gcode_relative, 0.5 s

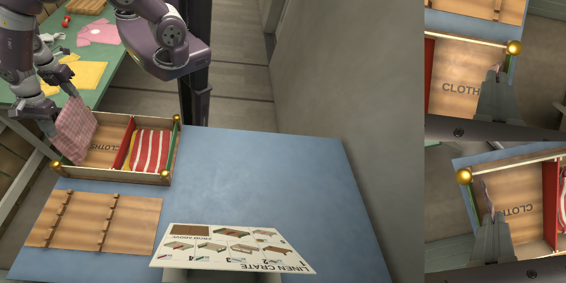R 415 -15 1053, -11 7 -99, -76 63 13, 2. L 535 136 1045, 19 22 -96, 77 -64 0, 2. Base. Camera 343 782 1644, -37 -42 -83, -81 59 6

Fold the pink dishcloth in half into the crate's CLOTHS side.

T1 G91 G1 X-21.1 Y18.4 Z-10.3 A0.0 B0.0 C0.0 S0.3
T2 G91 G1 X-22.2 Y17.7 Z-10.0 A0.0 B0.0 C0.0 S0.0
